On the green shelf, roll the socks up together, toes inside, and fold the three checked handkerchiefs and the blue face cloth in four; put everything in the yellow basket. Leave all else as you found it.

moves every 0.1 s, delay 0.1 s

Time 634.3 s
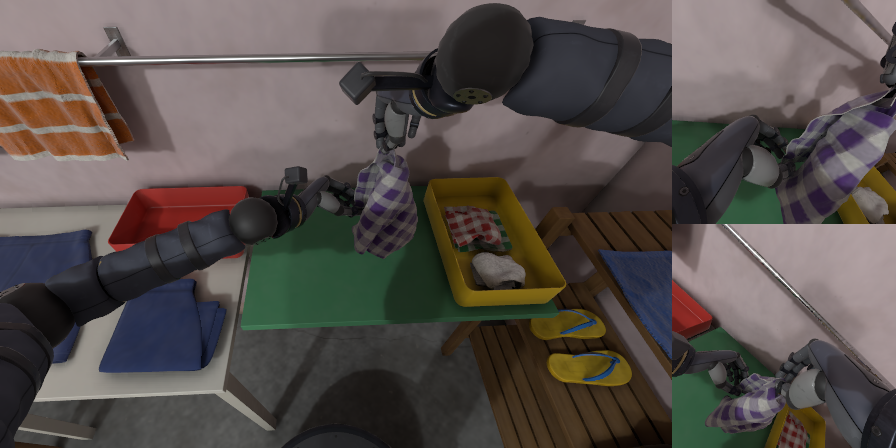C550 R521569349496599513477486596000t517544621i520557625m504557625r488552622l473555609e608537302 L513610355587550505506500400010t515465624i521441625m504440625r487443621l473441609e403594289 E500550

Lt500496500i500504500m500504500r500505500l500505500
Lt500496500i500504500m500504500
L500499499t499496500i500505500m500504500l500505500
Lt499495500i500505500m500505500r500505500l500506500
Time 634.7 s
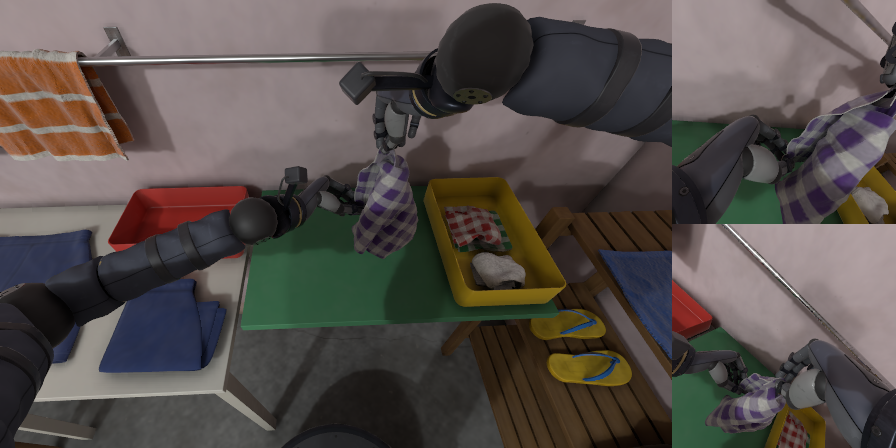C550 R521569349496599513477486596000t517544621i520557625m504557625r488552622l473555609e608537302 L513610355587550505506500400001t516461624i521445625m504445625r487447622l473445610e403594289 E500550

Lt500494500i500506499m500505500r500505500
Li500507498m500505500
Lt500495499i500505499
Lt501488496i499508497m500503498
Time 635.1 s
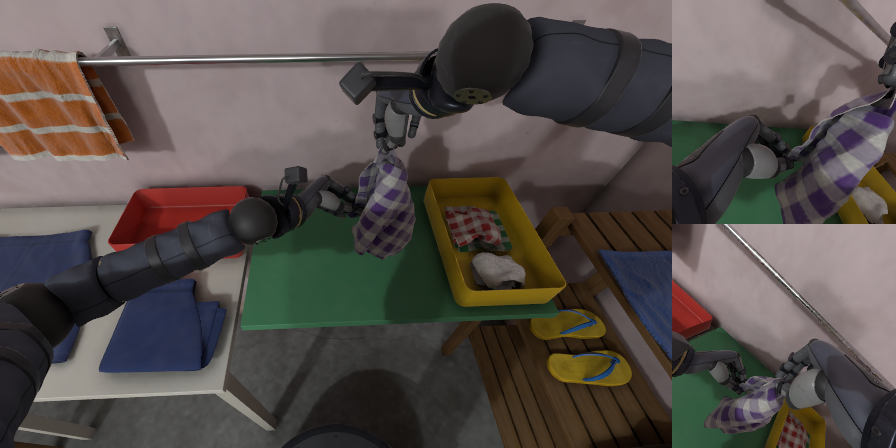C550 R521569349496599513477486596000t517544621i520557625m504557625r488552622l473555609e608537302 L513610355587550505506500400000t515460626i522447626m504449626r487453622l473450610e403594289 E500550

Lt502480493i498512496m501505497
Lt503473489i498514494m501506496
Lt503474490
hold
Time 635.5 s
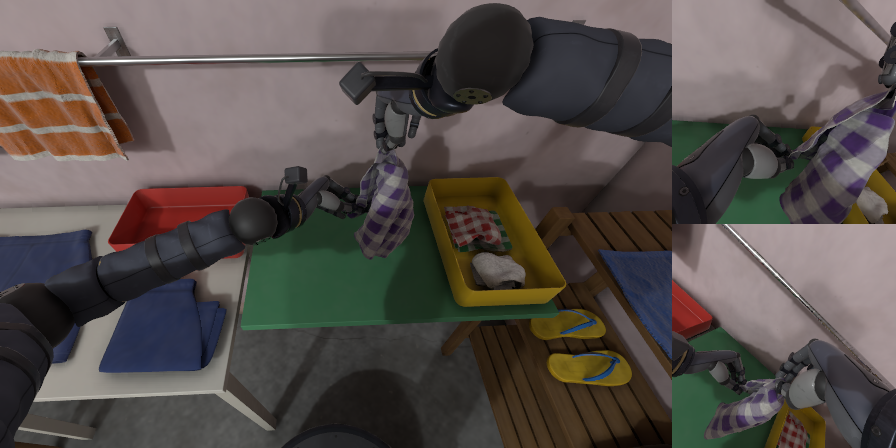C550 R521569349496599513477486596000t517544621i520557625m504557625r488552622l473555609e608537302 L513610355587550505506500400000t514460626i522449626m504450626r487453621l473451610e403594289 E500550

L500500500
hold
hold
hold
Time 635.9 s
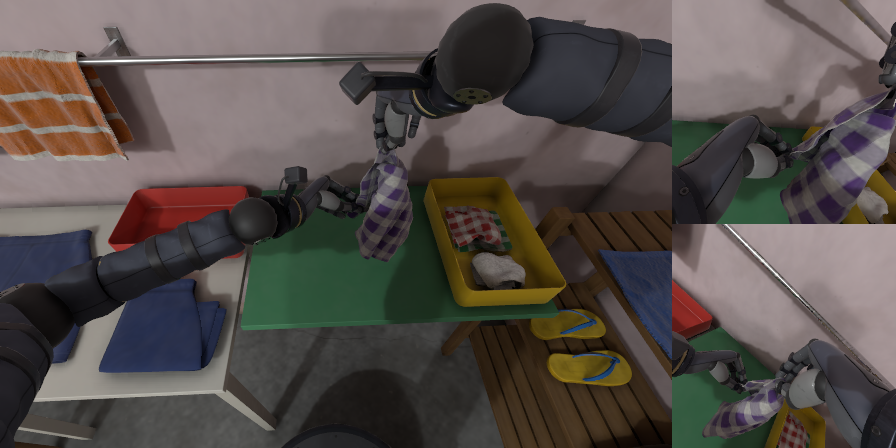C550 R521569349496599513477486596000t517544621i520557625m504557625r488552622l473555609e608537302 L513610355587550505506500400000t514458625i524449626m504449626r487453621l473451610e403594289 E500550

hold
hold
hold
hold
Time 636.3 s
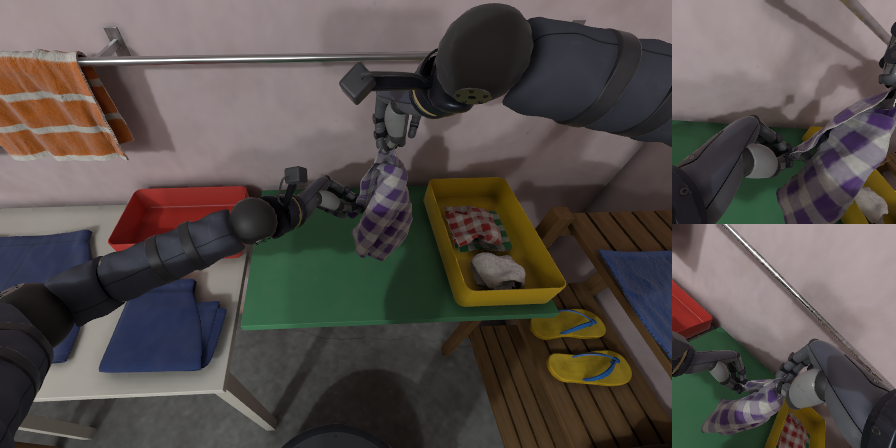C550 R521569349496599513477486596000t517544621i520557625m504557625r488552622l473555609e608537302 L513610355587550505506500400000t514458625i524449626m504449626r487453621l473451610e403594289 E500550

hold
hold
R500500500500499499500 L496499500500500503500
R501501501500497499500 L491497499500500506500
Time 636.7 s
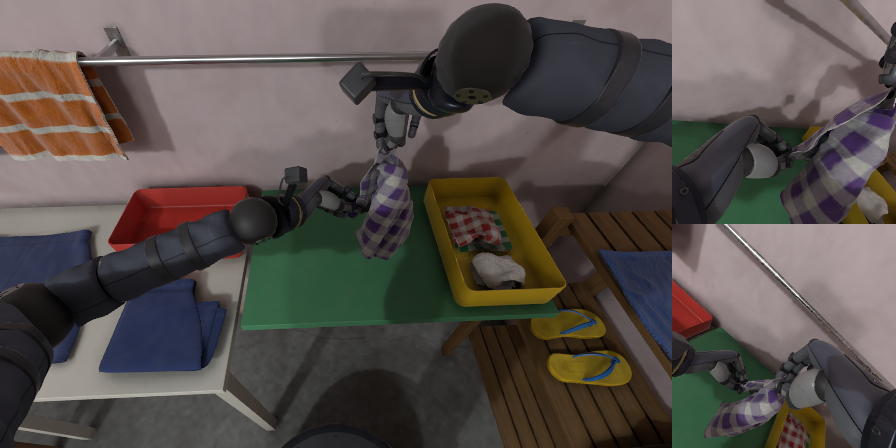C550 R521569349496599513477486596000t517544621i520557625m504557625r488552622l473555609e608537302 L513610355587550505506500400000t514458625i524449626m504449626r487453621l473451610e403594289 E500550

R501502501500495500500 L487494499500500509500
R502502501501493500500 L485493499500500512500
R503502501501493500500 L483493499500500513500
R502502501500493500500 L483492498499500513500
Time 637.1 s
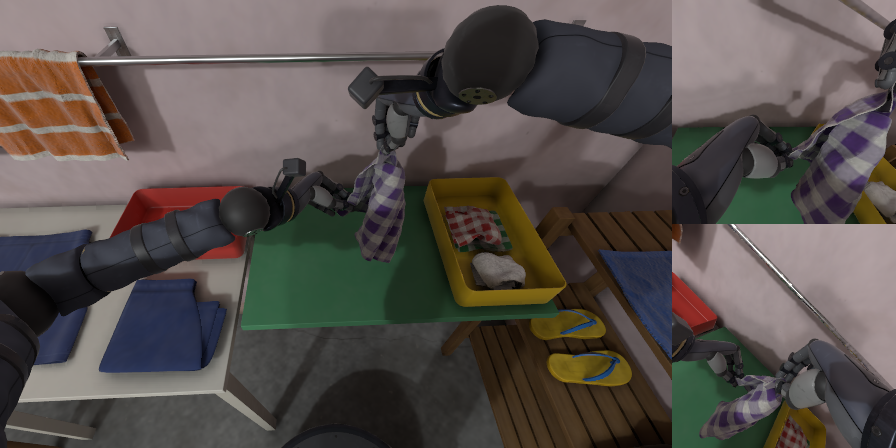C550 R522570350496599514470486594000t517544621i520557625m504557625r488552622l473555609e610538301 L507608355579561505506500400000t514458625i524449626m504449626r487453621l473451610e399588291 E500550

R502502501500493500500 L484491498499500513500e493476508
R502502501500493500500 L485490499500500512500
R502503501500493501500 L487488499501501512500
R503503502501493501500 L488487498501502512500
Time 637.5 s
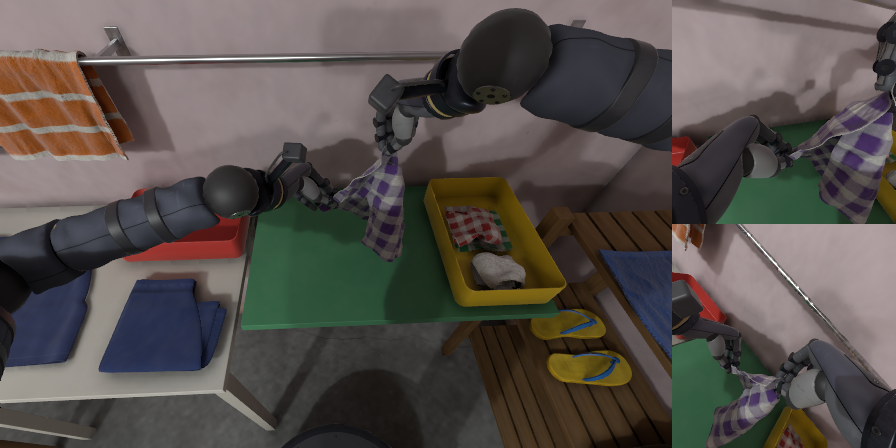C550 R523571350495599513460486590000t517544621i520557625m504557625r488552622l473555609e612540299 L499605354566575505506501400000t514458625i524449626m504449626r487453621l473451610e396579293 E500550

R503503502501494501500 L488485498500501512500
R502503501501494501500 L489485498500501512500
R502503501501493501500 L490485498501501512500
R502503501501493500500 L490484497501501512500
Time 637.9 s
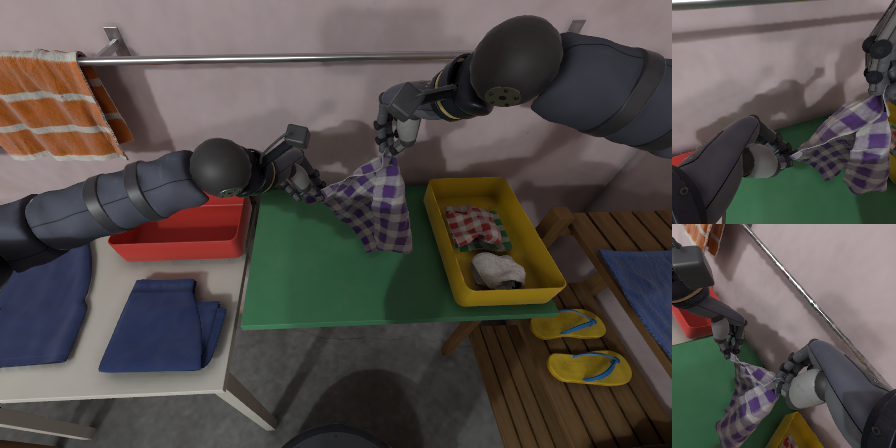C550 R524573351492599514451484586000t517544621i520557625m504557625r488552622l473555609e615543297 L493599354551586504504502400000t514457625i524449626m504449625r487453621l473451610e395571296 E500550

R502503501501493500500t500511496 L491483497501502511500
R502503502501493501500 L492483498501502511500
R502503502501492501500 L494482498501501510500
R502504502501492501500 L496482498501501510500e506480508
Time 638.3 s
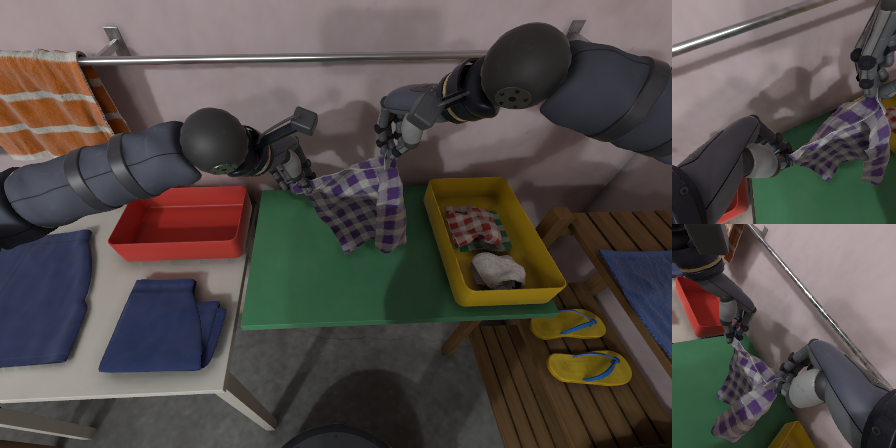C550 R524574352490598514442482580000t517544621i520557625m504557625r488552622l473555609e617545295 L489592352536593505501504400000t514457625i524449626m504449625r487453621l473451610e396563299 E500550

R502504502501493501500i500489496 L497481498502501510500e507478508
R502503502501493501500t500511495e504502496 L497481498502501510500
R502503501501492501500 L497481498502502510500
R502503501501493501500 L497481498502502509500
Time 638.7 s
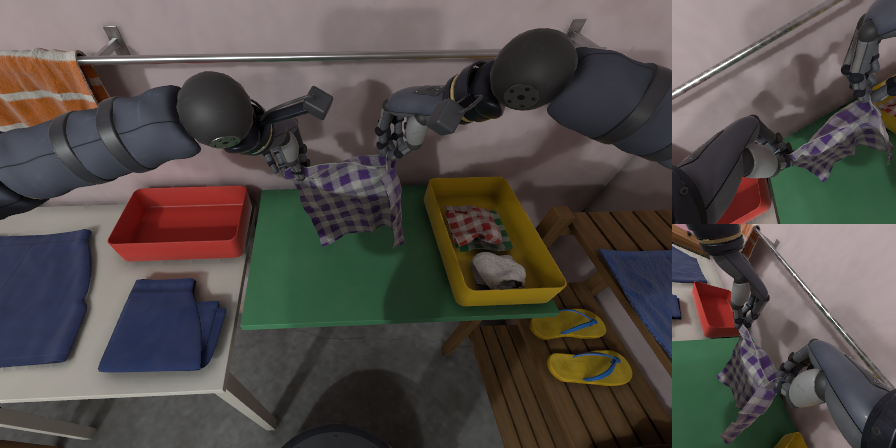C550 R525575353487598515433481572000t517544622i520557625m504557625r488552622l473555609e619546293 L486584351521598507499507400000t514457625i524449626m504449625r487453621l473451610e399554302 E500550

R501503502501494501500 L498485498502501508500
R501502502501496500500 L498489499501500506500
R501501501500498500500
R500500500
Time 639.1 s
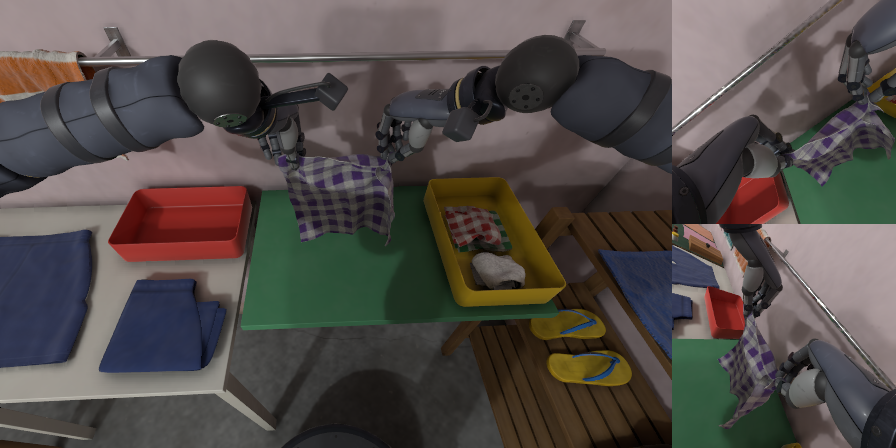C550 R525577353485598515427479565000t517544621i521557625m504557625r488552622l473555609e620548293 L485577351509599509496509400000t514457625i524449626m504449625r487453621l473451610e401548304 E500550

L499500500
hold
hold
hold
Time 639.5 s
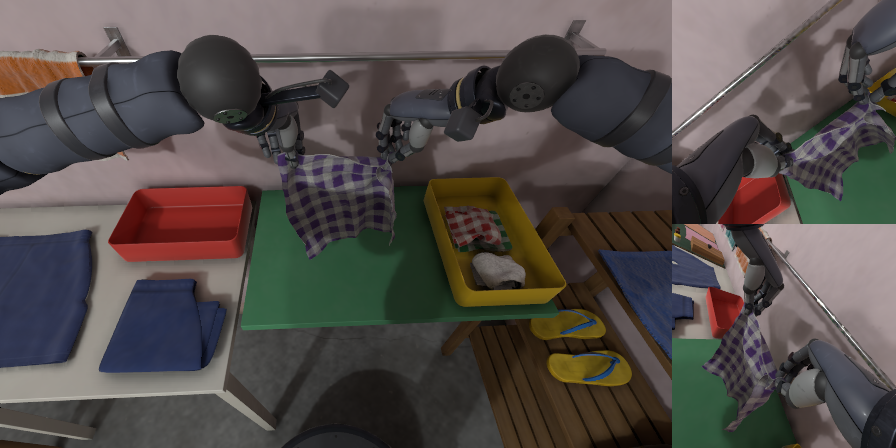C550 R526577353485598514427479565000t517544621i521557625m504557625r488552622l473555609e620548293 L485577351509599509496509400000t514457625i524448626m504449625r487453621l473451610e402548304 E500550

hold
hold
hold
hold
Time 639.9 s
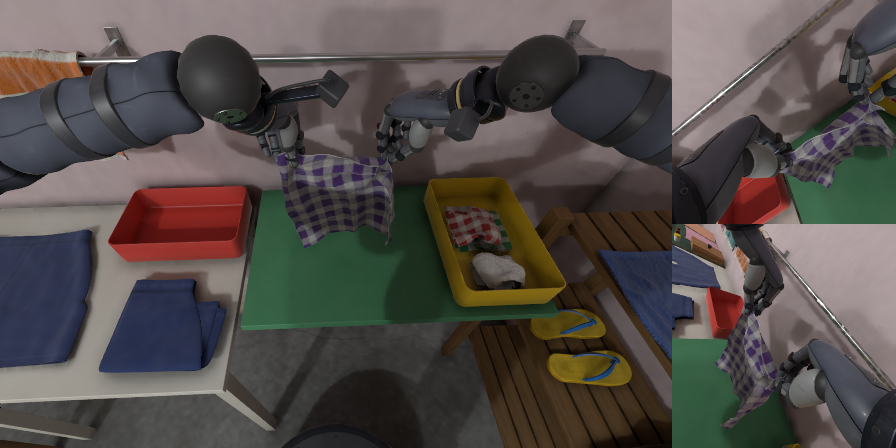C550 R525577353485598514427479565000t517544621i521557625m504557625r488552622l473555609e620548293 L485577351509599509497509400000t514457625i524448626m504449625r487453621l473451610e402548304 E500550

hold
hold
hold
hold
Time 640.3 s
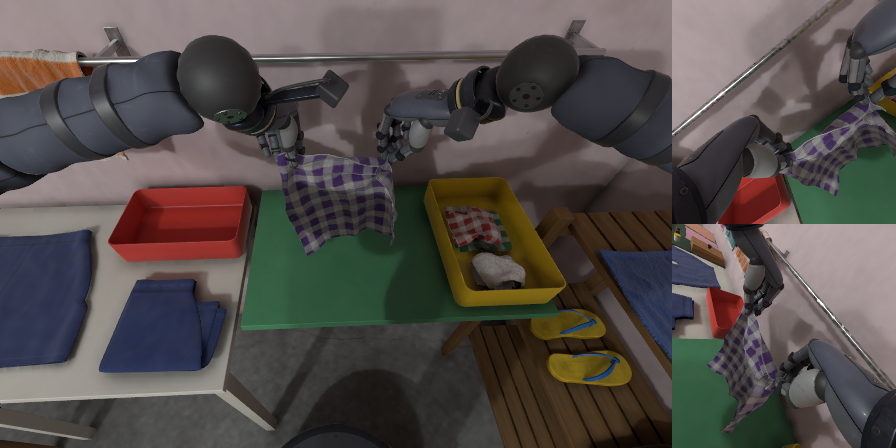C550 R525577353485598514427479565000t517544621i521557625m504557625r488552622l473555609e620548293 L485577351509599509497509400000t514457625i524448626m504449625r487453621l473451610e402548304 E500550

hold
hold
hold
hold
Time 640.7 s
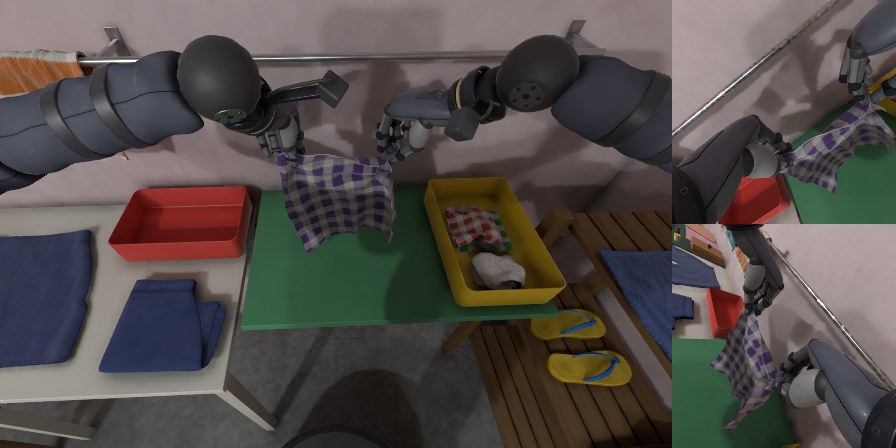C550 R525577353485598514427479565000t517544621i521557625m504557625r488552622l473555609e620548293 L485577351509599509497509400000t514457625i524448626m504449625r487453621l473451610e402548304 E500550

hold
hold
hold
hold
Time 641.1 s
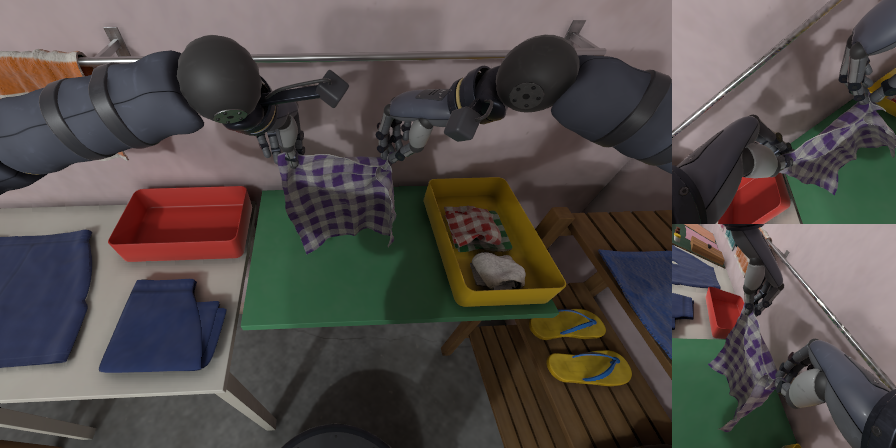C550 R525577353485598514427479565000t517544621i521557625m504557625r488552622l473555609e620548293 L485577351509599509497509400000t514457625i524448626m504449625r487453621l473451610e402548304 E500550

hold
hold
hold
R501500495500499500500 L500500495
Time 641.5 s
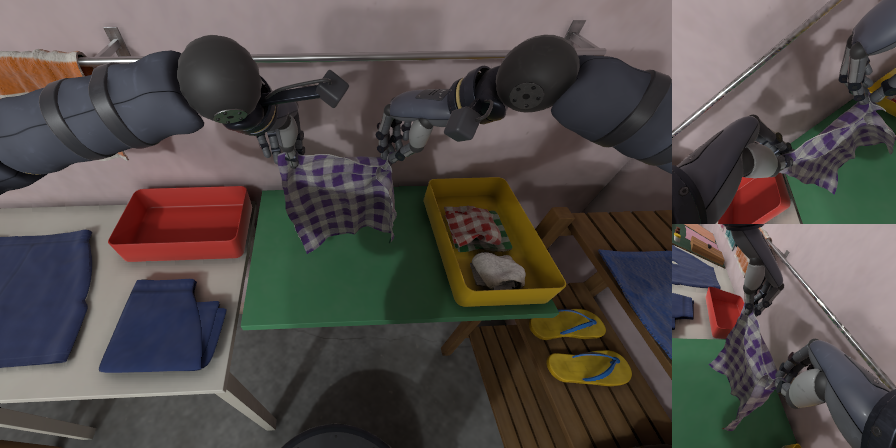C550 R525577353485598514427479565000t517544621i521557625m504557625r488552622l473555609e620548293 L485577351509599509497509400000t514457625i524448626m504449625r487453621l473451610e402548304 E500550

R501501490500497500500 L500501490
R501502484500496500500 L500502484499499500500
R501502480500495500500 L500502481
R502503479500494500500 L501502479499499501500
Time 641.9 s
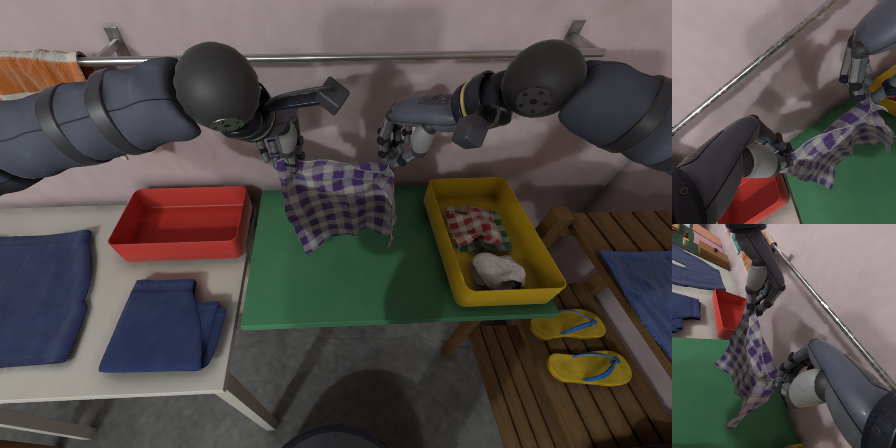C550 R526577349484598514425479562000t517544621i521557625m504557625r488552622l473555609e622549291 L485578347509599508497508400000t514457625i524448626m504449625r487453621l473451610e401548304 E500550

R502503478500494500500 L501503479499498501500
R502503479500495500500 L501504479498498500500
R501504480499494500500e507499492 L500505480
R501508482499494500500e506500492 L500507482498499500500
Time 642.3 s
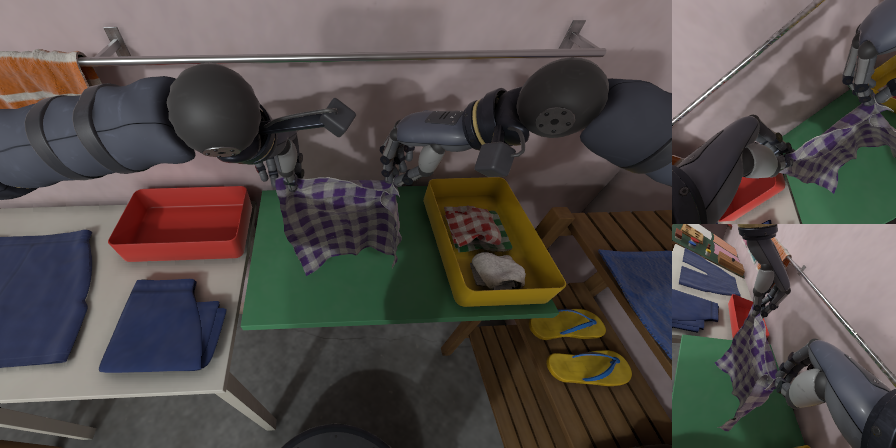C550 R527579340483598513420479556000t517544621i521557625m504557625r488552622l473555609e625550286 L485579338509599507500507400000t514457625i524448626m504449625r487453621l473451610e401549304 E500550

R501510484500494500500 L500510484498499500500
R501514486500494500500 L500513486497500500500
R501516488500494500500 L501515488497501500500
R501517492500494499500 L500517492497500500500
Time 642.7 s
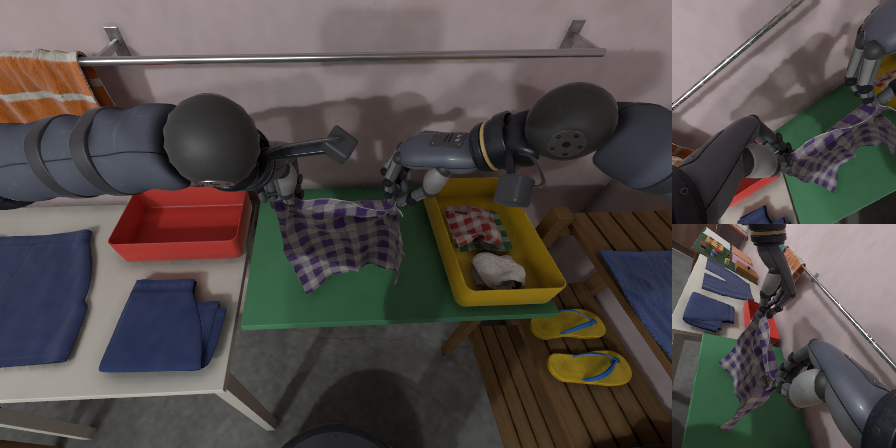C550 R527583333482598511415479548000t517544621i521557625m504557625r488552622l473555609e628551282 L485583330509600504501504400000t514457625i524448626m504449625r487453621l473451610e401551304 E500550

R500517496500494500500 L500518496497500500500
R500517501499495500500 L500518502496500500500e499507499
R500518506499497500500 L499517507496501500500e499505498
R499518510500498500500 L499517511496501500500
